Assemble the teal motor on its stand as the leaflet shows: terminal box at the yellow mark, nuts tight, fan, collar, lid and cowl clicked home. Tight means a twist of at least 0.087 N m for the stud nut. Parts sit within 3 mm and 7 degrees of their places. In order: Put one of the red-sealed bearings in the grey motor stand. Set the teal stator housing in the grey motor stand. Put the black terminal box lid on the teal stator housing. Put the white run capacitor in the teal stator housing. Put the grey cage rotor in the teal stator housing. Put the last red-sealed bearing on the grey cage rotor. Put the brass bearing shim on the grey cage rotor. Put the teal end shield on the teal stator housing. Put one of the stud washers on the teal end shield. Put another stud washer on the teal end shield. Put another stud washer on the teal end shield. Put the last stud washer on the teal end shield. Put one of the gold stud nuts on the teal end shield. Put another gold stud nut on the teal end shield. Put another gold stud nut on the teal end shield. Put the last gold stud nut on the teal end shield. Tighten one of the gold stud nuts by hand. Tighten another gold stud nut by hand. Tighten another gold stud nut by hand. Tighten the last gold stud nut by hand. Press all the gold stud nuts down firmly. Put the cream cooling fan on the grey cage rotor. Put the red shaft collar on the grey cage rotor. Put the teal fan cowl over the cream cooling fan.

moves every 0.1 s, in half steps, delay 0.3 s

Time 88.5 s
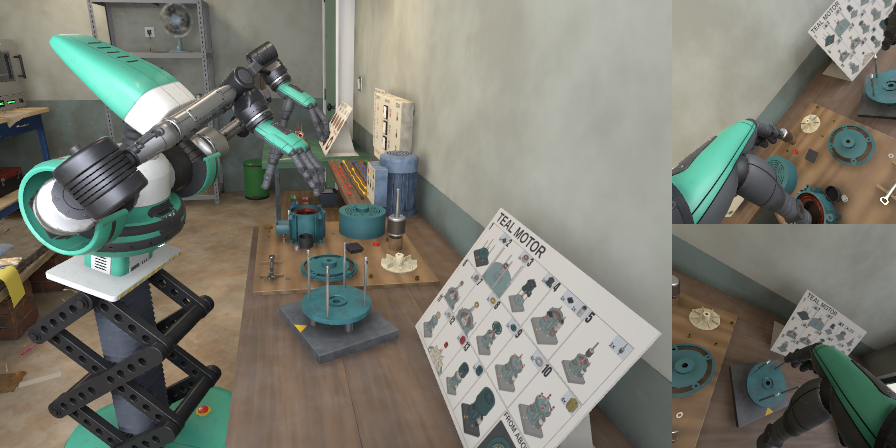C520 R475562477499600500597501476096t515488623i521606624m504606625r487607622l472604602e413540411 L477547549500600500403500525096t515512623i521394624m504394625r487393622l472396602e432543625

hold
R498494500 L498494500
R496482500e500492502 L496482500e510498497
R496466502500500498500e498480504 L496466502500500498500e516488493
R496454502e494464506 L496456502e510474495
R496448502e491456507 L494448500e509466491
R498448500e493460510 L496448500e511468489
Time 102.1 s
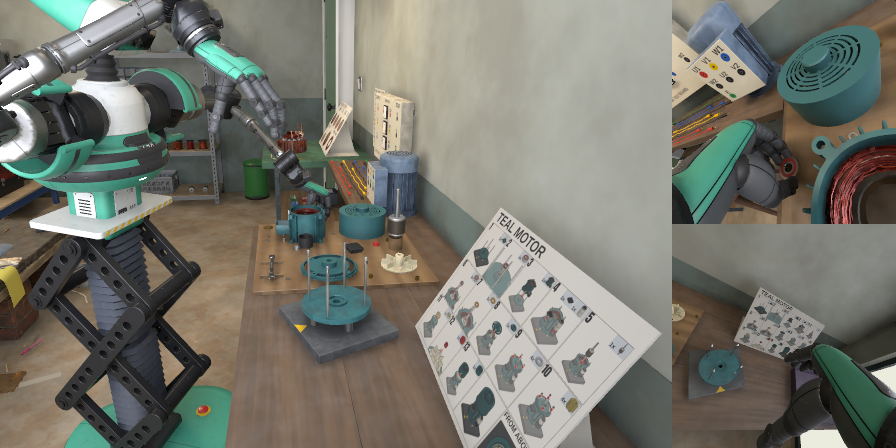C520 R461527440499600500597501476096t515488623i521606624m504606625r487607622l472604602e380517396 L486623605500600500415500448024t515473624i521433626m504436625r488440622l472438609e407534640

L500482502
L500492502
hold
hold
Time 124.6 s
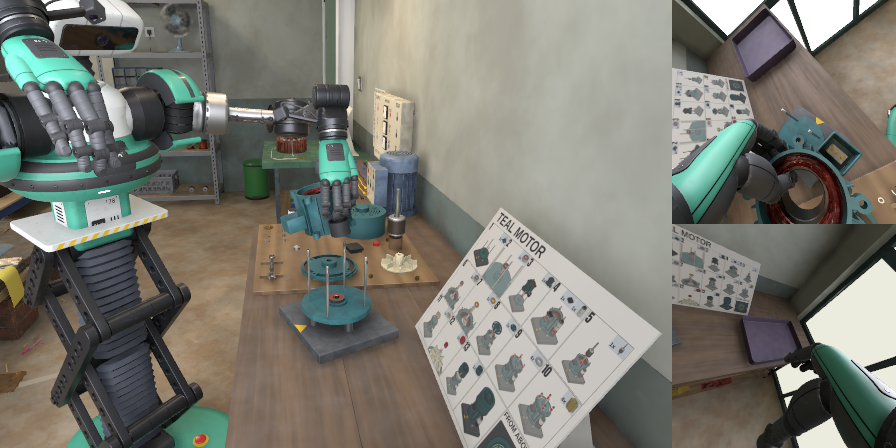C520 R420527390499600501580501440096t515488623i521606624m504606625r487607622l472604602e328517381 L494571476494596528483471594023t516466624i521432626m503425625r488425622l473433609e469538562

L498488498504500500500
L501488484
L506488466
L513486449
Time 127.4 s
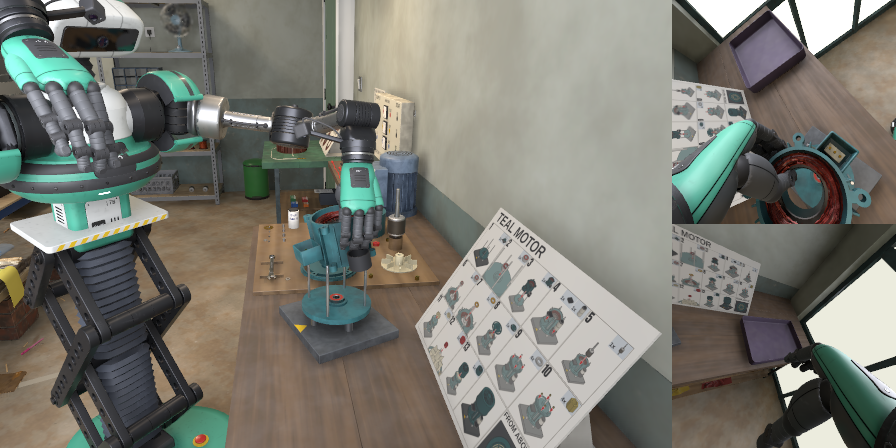C520 R420527390499600501580501440096t515488623i521606624m504606625r487607622l472604602e328517381 L503577449488595530487469594019t517464623i520430626m504431623r488425622l473433609e471540532

hold
L498500502
L498512502
L498524502
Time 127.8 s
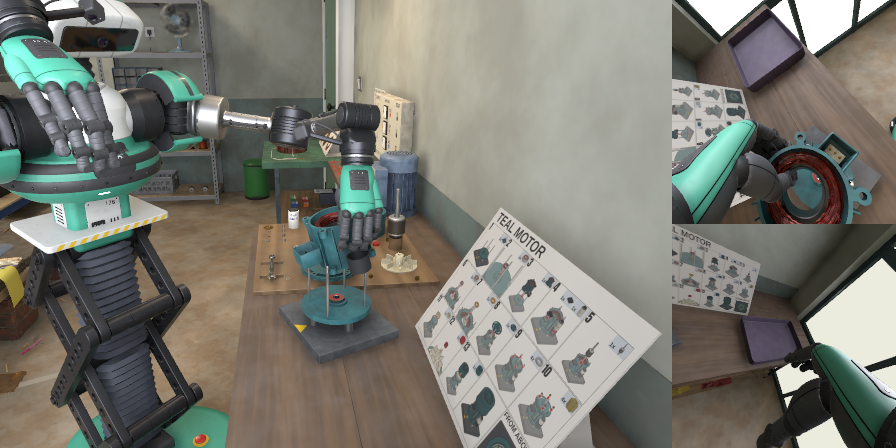C520 R420527390499600501580501440096t515488623i521606624m504606625r487607622l472604602e328517381 L503578449488595530487468594019t518464623i523431626m504432623r488426622l473433609e471540531

L502532504t500466481e495510510
L506544506e495514510
L509558509e493520508
L513568511t499466480i497527490m500504499r500504500e491524507
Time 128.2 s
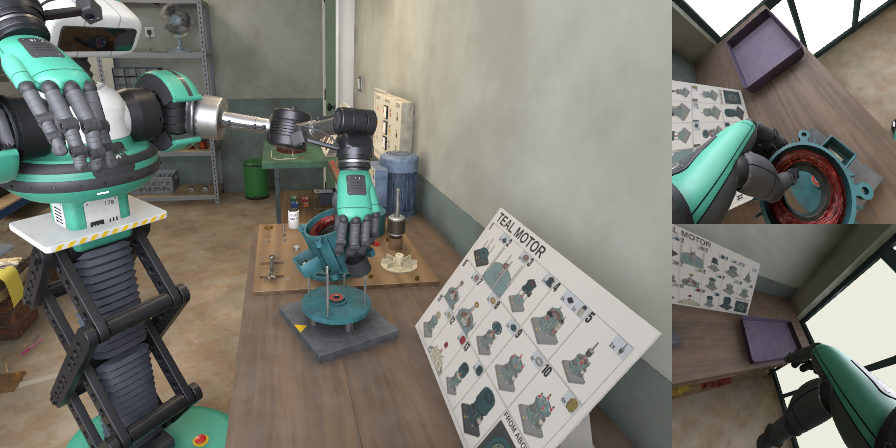C520 R419527390499600501580501440096t515488623i521606624m504606625r487607622l472604602e328517381 L501581448489595529487469594018t521464623i523431626m504432623r488428621l473433609e471541532

L519572513t497463479i497528490m500506499l500501500e492526505
L523576514t496461479r500504499l500503500e492528505
L529578516e492526503
L529578516r500504500e492526505
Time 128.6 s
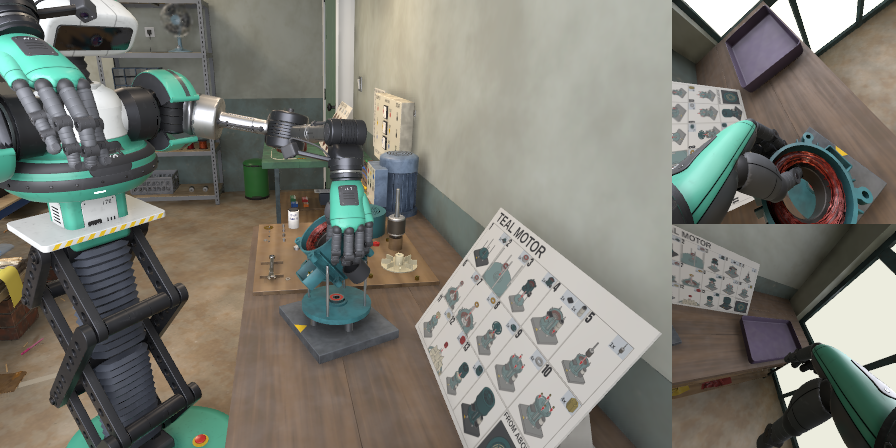C520 R417526390500600500580500440096t515488623i521606624m504606625r487607622l472604602e328517381 L499586448493595529485470594017t527467623i522434625m504434622r488429621l472433609e471543533

R522506497 L518502497504500504500
L518500497
Lr500506499
hold
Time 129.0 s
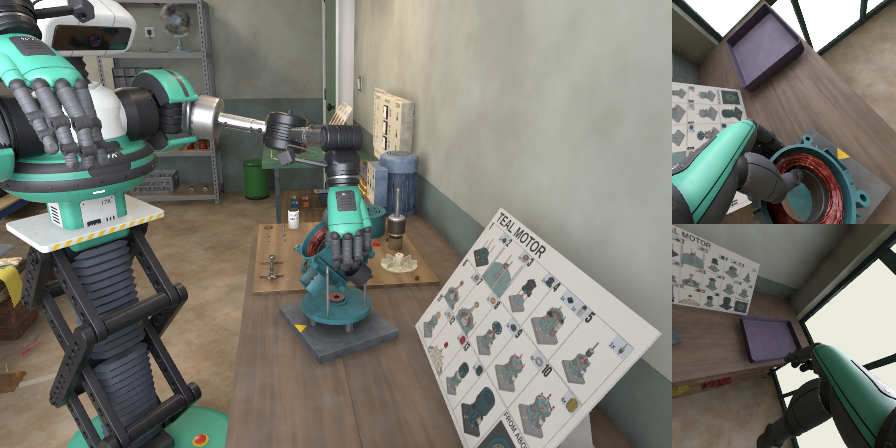C520 R417526390500600500580500440096t515488623i521606624m504606625r487607622l472604602e328517381 L499587447495596529484471594018t524467623i517435625m504435623r488430621l471437609e470544532

hold
L510492501r500506499
L510476501
L508460501
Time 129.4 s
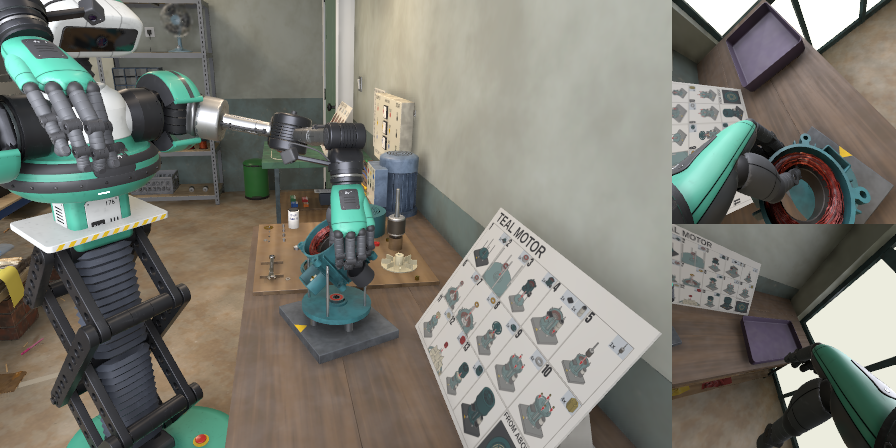C520 R419527390499600500580501440096t515488623i521606624m504606625r487607622l472604602e328518381 L500586447494595529485470594017t523466623i517434626m504434623r487431621l472436609e471544532

L504450500t499463480i503529489m500506498
L500442500
L496438498t499462479i500529489r500506498
L494442498t499459477i493527489r500510497
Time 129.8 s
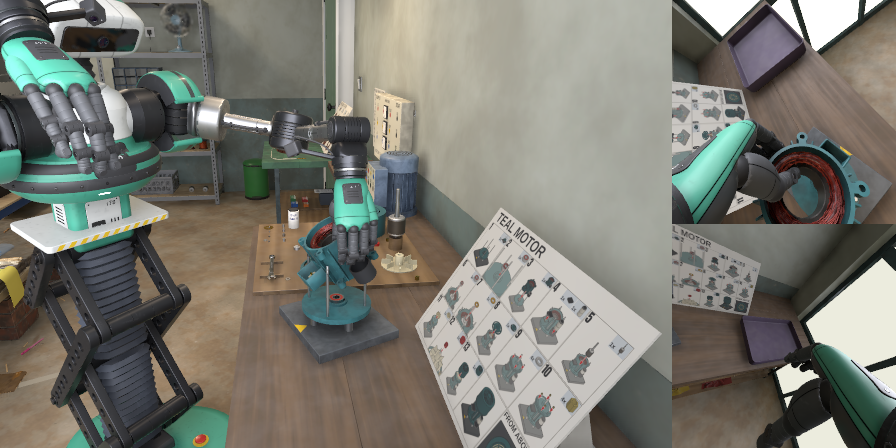C520 R420527390499600501580501440096t515488623i521606624m504606625r487607622l472604602e328518381 L502583447493595530485470594017t522465623i517432626m504434624r487433621l472436609e471543532

L494448498r499510497
L496466498502500500500t504460477i496530488m501509497r500504499l500503500
Lt503469482
L502514502500500500500t501481488
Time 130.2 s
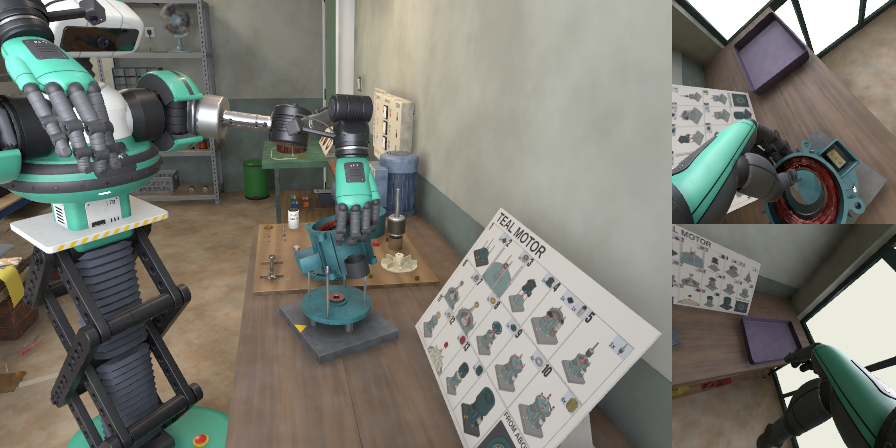C520 R420527390499600501580501440096t515488623i521606624m504606625r487607622l472604602e328518381 L502573447493595529485470594016t516464624i522434626m503432624r488435620l473436609e471539531

Lt502480488m500502500r500502500l500502500
Lt497514508i504503501m499497504r500501502l500505500
Lt497513508m499498504r500501502l500505500
Lt497511506i503505500m500499503r500502501l500506500
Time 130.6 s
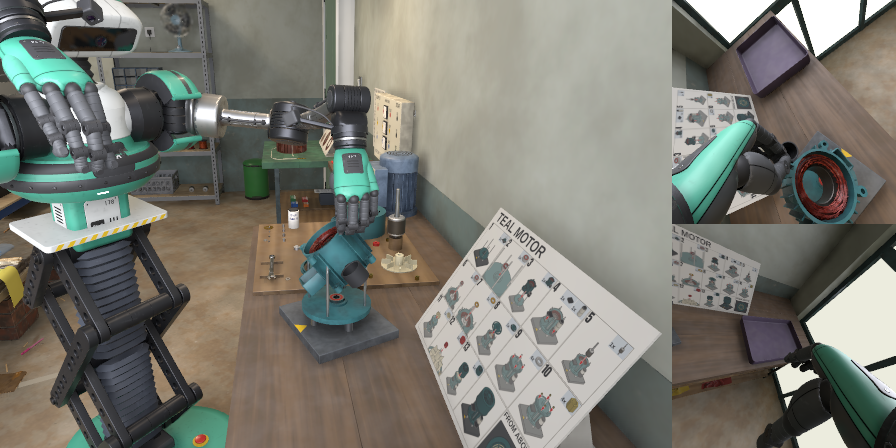C520 R419527390499600501580501440096t515488623i521606624m504606625r487607622l472604602e328518381 L501571446493596528485471594000t518446617i517441625m505441621r488438620l472439609e471537530

Lt496506504i501509499m500503501r500505500l500505500
Lt497502501i500508499m500505500r500505500l500503500
L502500502m500505500r500505500
Lt498496498i499506498m500502499r500506500l500502500
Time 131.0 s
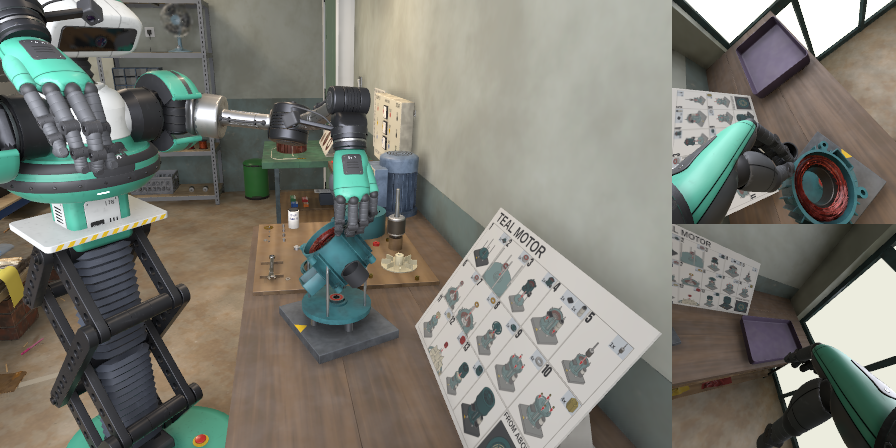C520 R419527390499600501580501440096t515488623i521606624m504606625r487607622l472604602e328518381 L501571446493596528485471594000t517456624i521443626m504440625r488440622l472445609e471538530

Lt501479490i498513494m501506497r500507500
Lt503464480i498521490m501510495
Lt505459474i498524487m501512494
Lt505463476m500511494
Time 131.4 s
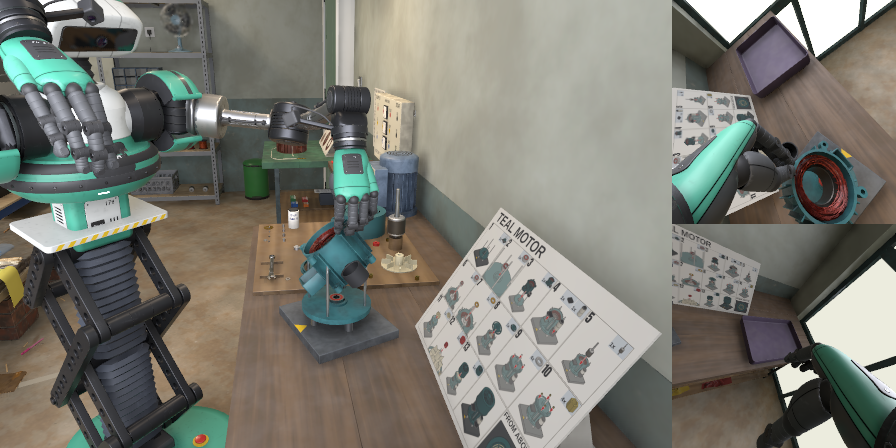C520 R419527390499600501580501440096t515488623i521606624m504606625r487607622l472604602e328518381 L501571446493596529485471594000t517458624i521447626m504442626r488446622l472448609e471538530

L498496500t505473483i499520491m500506496r499496501l499496501
L490486497t501503499i499498498m499490500r499484502l498482503
L482476497498498500500t501534504i501475500m500473501r499466501l500470502
L478470497498496500500t501540504i501473500m500475502r500471500l501469499
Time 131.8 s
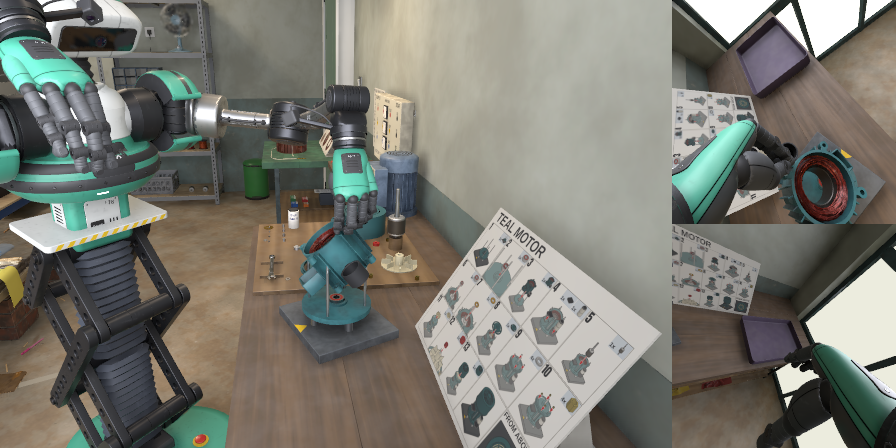C520 R419527390499600501580501440096t515488623i521606624m504606625r487607622l472604602e328518381 L501570446493596529485471594000t515449621i522445626m504444625r488451622l472449609e471538530

L482474499494488500500t500539503i500476500m500482501r501483499
L488486505490480497500i500486499m500489500r501490498l502489497
L491496511488474497500t500509499
L493496512488472497500
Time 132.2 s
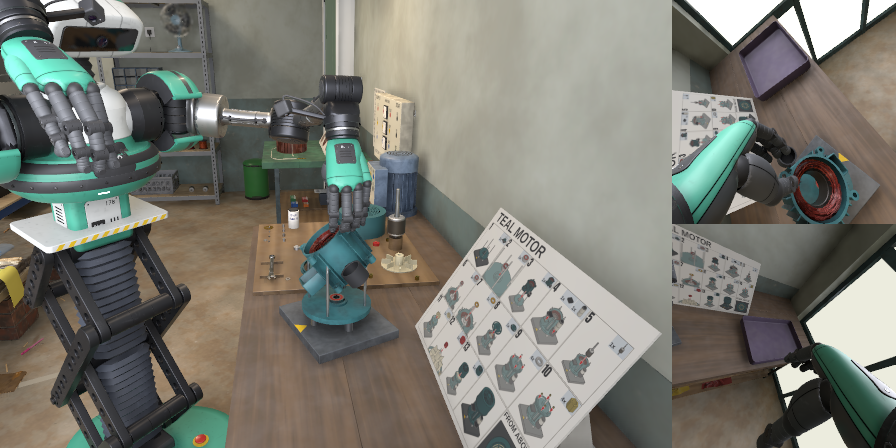C520 R419527390499600500580501440096t515488623i521606624m504606625r487607622l472604602e328518381 L497565445492596527482472594043t515479625i521422627m504421626r487420623l471417611e471536530

L493498512488472495500m500499500
L491496511488474495500
L491496511488474495500
L491496511488472493500
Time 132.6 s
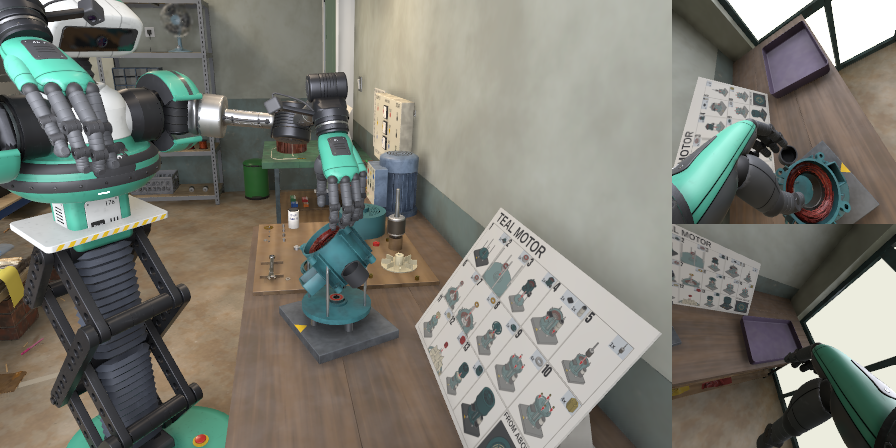C520 R420527390499600501580501440096t515488623i521606624m504606625r487607622l472604602e328518381 L496564447491598517463481591066t515493624i521413626m504413626r488413622l473411609e472538538

L493496512488472493500
L493496512490474493500
L491498511491474491500e498496524
L493500510493474491500
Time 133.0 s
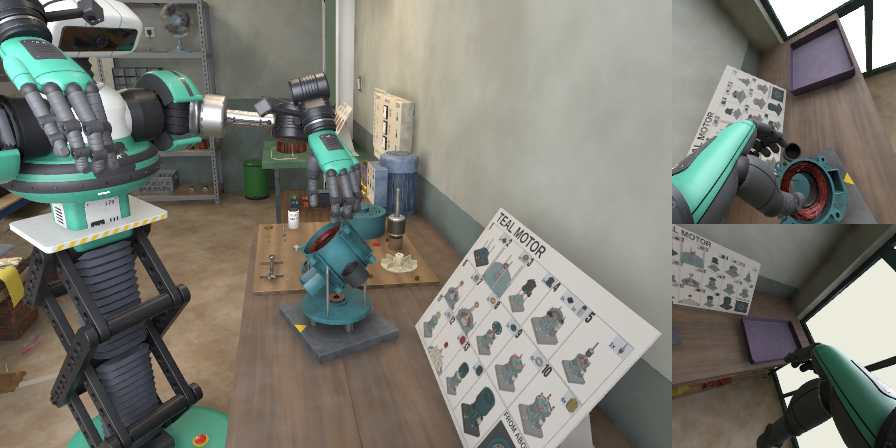C520 R419527390499600501580501440096t515488623i521606624m504606625r487607622l472604602e328518381 L494563449494600506444491582066t515493624i521413626m504413626r488412622l473411609e472539545

L495502510493476491500
L497504510493478491500
L499506510494478494500
L499506508494478494500
